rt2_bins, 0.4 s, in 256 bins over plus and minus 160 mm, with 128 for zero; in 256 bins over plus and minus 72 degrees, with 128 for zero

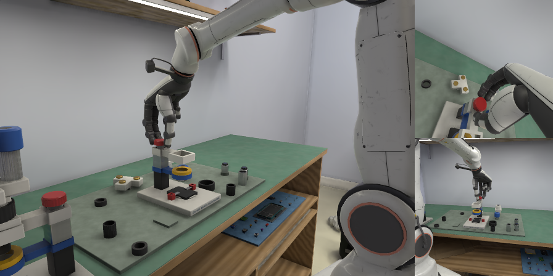R 644 92 176, -1 -1 -100, 100 7 -1, 40, tips 21 36 176, 34 97 178, 9 97 178, -14 58 93, -31 57 83. Base. Camera -117 462 359, 80 -56 -21, -57 -82 1

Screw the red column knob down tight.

0 129 128 129 128 128 167 182 128 128 128 128 128 128 128 128 128 128 127 129 128 127 128 128 128 128
